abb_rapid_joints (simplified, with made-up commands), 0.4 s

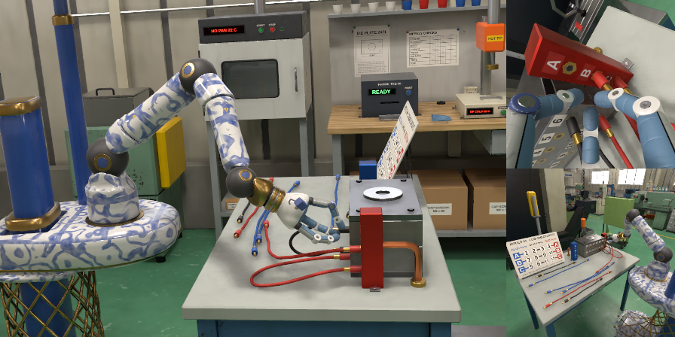R joints 1 48 -41 109 -48 -51 -130, 648 -253 969, 86 -7 -51, -51 4 -86, 14, tips 0 -17 143, 10 7 143, -13 8 144. Torso joints 558. Base. Camera 542 -1727 1525, -5 97 -26, 100 4 -6
MoveAbsJ [0.9,47.5,-40.5,109.2,-48.2,-51.2,-129.7], v10, fine, tool0;
g_MoveTo 13.7;
Set_thumb [0.0,-17.2,143.3];
Set_index [10.3,7.5,143.4];
Set_middle [-12.5,7.6,143.8];
Set_torso [558.2];
Set_base [0.0,0.0,0.0];

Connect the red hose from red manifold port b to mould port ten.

MoveAbsJ [-3.6,32.2,-39.2,121.1,-52.4,-37.9,-111.5], v200, fine, tool0;
g_MoveTo 46.4;
Set_thumb [0.0,-31.5,146.1];
Set_index [26.7,15.2,146.3];
Set_middle [-27.6,15.8,146.0];
Set_base [-0.1,0.1,0.0];
